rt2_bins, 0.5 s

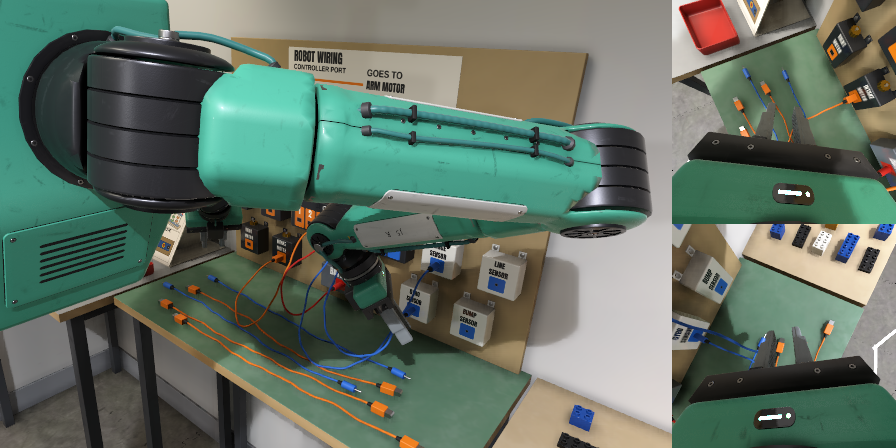R 482 -264 946, 32 -47 -82, -82 -57 1, 24. L 484 227 964, 34 49 -80, 83 -56 0, 25. Base. Camera -146 -589 1385, 75 57 -35, 62 -79 5

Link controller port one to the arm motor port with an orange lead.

0 117 120 84 127 129 62 198 116 175 73 127 127 194 196 128 128 128
